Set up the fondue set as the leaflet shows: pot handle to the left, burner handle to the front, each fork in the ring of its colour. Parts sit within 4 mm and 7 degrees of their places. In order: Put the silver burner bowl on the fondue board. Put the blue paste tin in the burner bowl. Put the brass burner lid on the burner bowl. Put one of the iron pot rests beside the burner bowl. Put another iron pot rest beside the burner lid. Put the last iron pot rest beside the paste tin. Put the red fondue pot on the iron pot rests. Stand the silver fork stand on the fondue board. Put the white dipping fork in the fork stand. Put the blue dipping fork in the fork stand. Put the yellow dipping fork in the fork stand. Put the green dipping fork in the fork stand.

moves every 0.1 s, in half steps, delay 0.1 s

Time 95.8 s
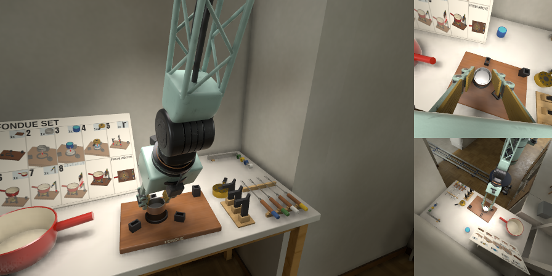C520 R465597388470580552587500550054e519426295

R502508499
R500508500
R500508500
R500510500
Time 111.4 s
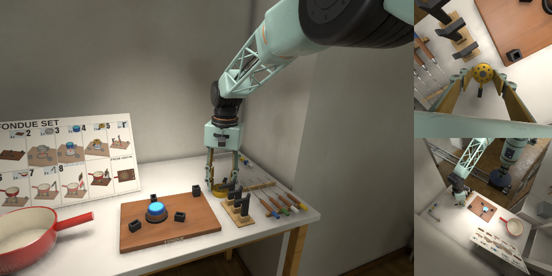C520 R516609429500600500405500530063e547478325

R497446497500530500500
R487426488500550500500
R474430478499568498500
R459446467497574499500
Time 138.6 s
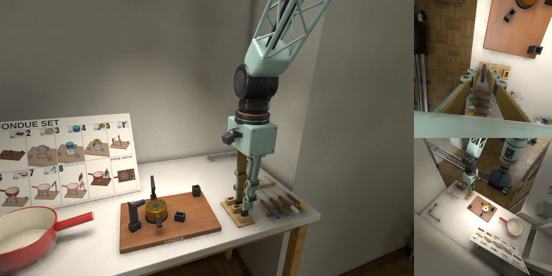C520 R530596390500600500462501592027e553427310

hold
R500500500501500502473
hold
hold
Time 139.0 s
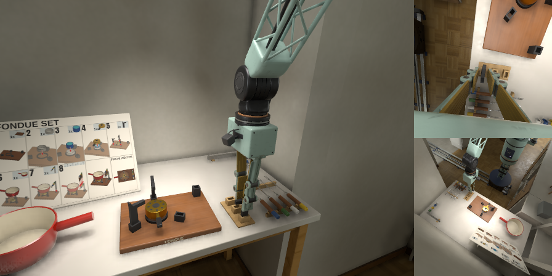C520 R530596390500600500462500592027e553427310

hold
hold
hold
hold
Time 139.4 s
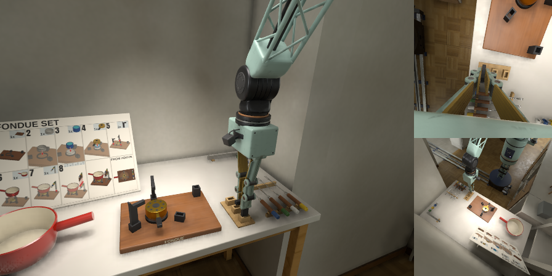C520 R530596390500600500462500592009e553427310

hold
R500472500
R496444500500502500500
R475424497500514500500
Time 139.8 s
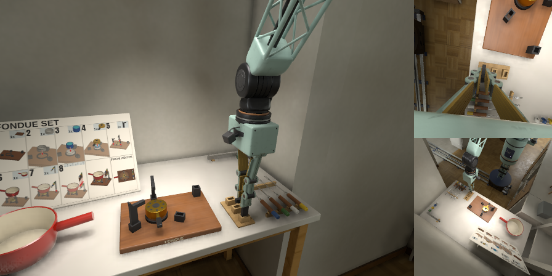C520 R530590390499600501462499593009e553423308

R448428495499526498500
R413444494497530499500
R387462492497532499500
R376476492499532498500
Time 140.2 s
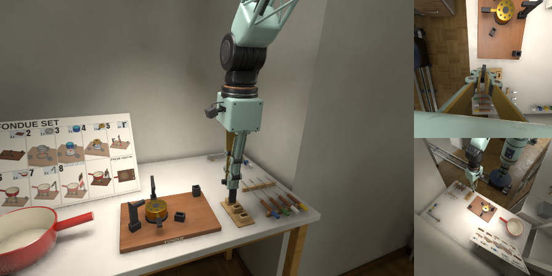C520 R513577389500600500484500599009e544418303

R375476490500530500500
R387476492502528504500
R399484491502528504500
R422506493502526504500
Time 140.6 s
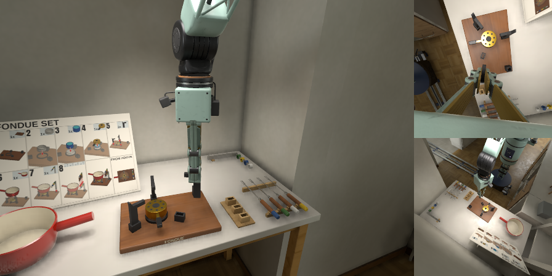C520 R486572386501600500509500600009e530422299

R445530497502522504500
R472544501500516504500
R491544499500508504500
R500536500
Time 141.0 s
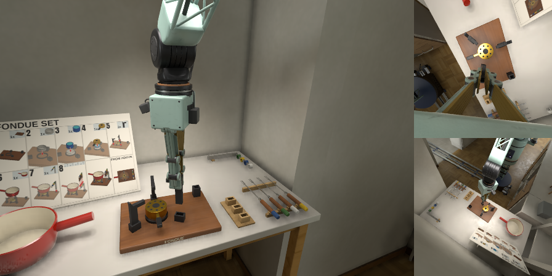C520 R481580386500600500519500598009e525428300

R502526499
R502514499
R502506499
R500502500
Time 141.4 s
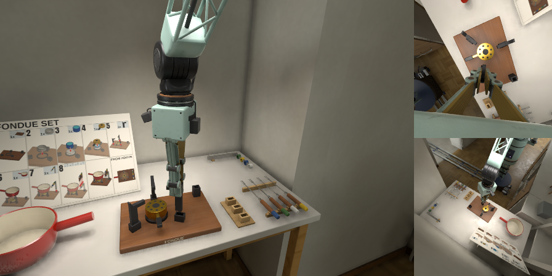C520 R481584386499600500519500598009e525430301

hold
hold
hold
hold
R502504499
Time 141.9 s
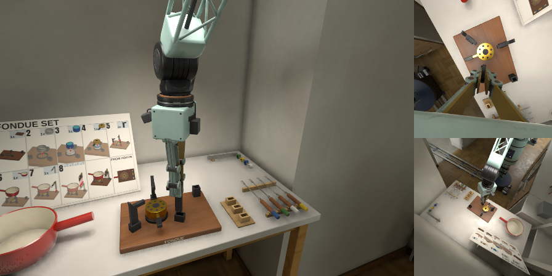C520 R481585386499600500519500598009e525430301

R502508499
R500510500
R500510500
R500510500
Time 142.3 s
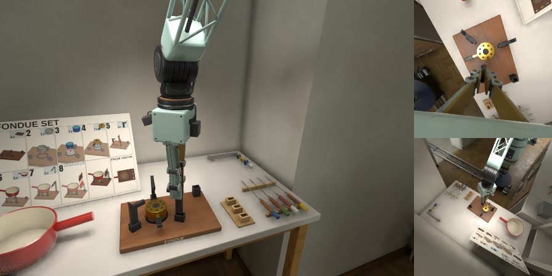C520 R481587386499600500519500598009e525432302

R500510500
R500510500
R498514501
R498516501
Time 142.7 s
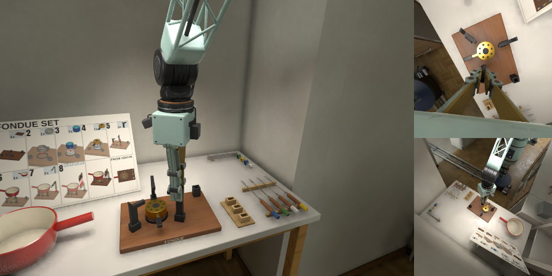C520 R481589386500600500519500598009e524433302

R498510501
R500510500
R498512501
R498512501
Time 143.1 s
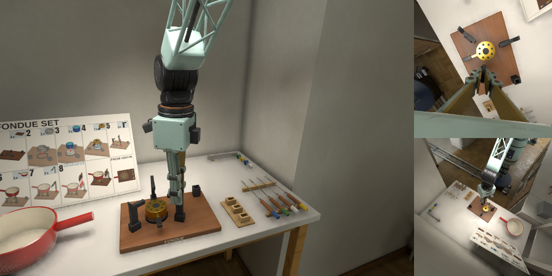C520 R481592386500600500519500598009e524435303

R497510499
hold
hold
R500502500500500500511
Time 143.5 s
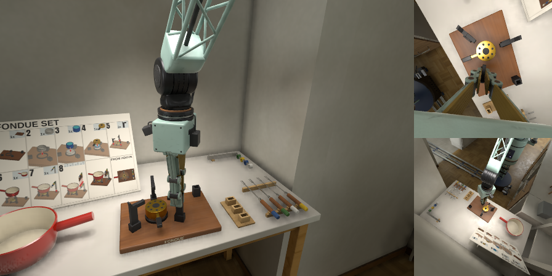C520 R481593386500600500519500598009e524435303

R500500500500500500515
hold
hold
hold
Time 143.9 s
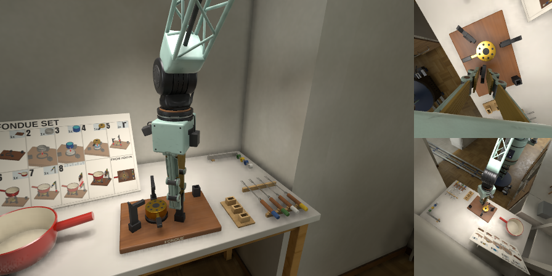C520 R481593386500600500519500598024e524435303

hold
hold
R500476500
R500450500500498500500
R493430499500486500500
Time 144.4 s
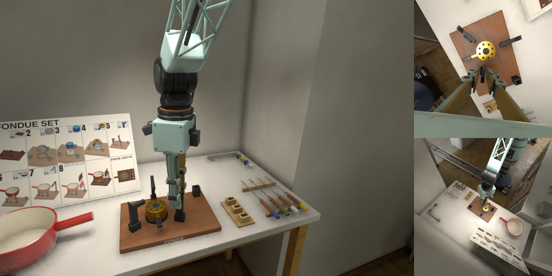C520 R481589386500600501518499598024e524432302

R480432493500470500504
R444452480503454501500
R411474467503442501506
R394494461503438501500
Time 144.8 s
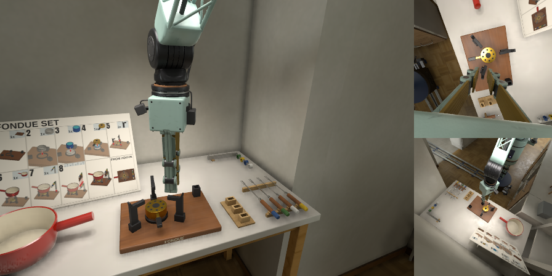C520 R473577383498600502492498600030e520425296

R390500458503440501500
R390502458503442503500
R388504459504442505505
R391502460502442506500
